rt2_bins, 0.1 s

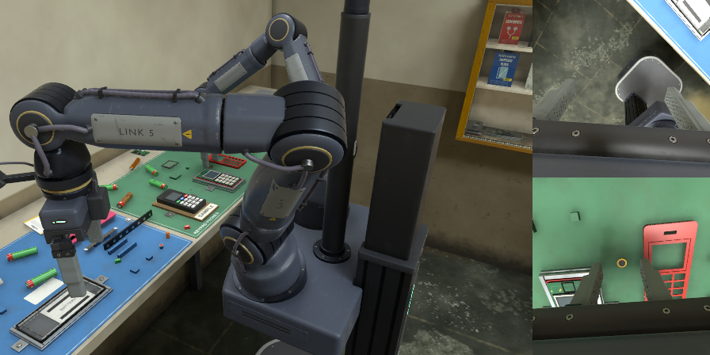R 492 -263 879, 0 0 -100, 0 -100 0, 45. L 198 471 1117, 0 0 -100, 58 -82 0, 110. Base. Camera -263 790 1535, 40 -77 -49, -89 -46 1

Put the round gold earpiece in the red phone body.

0 128 128 127 128 128 128 157 128 128 128 128 128 128 0 128 128 128
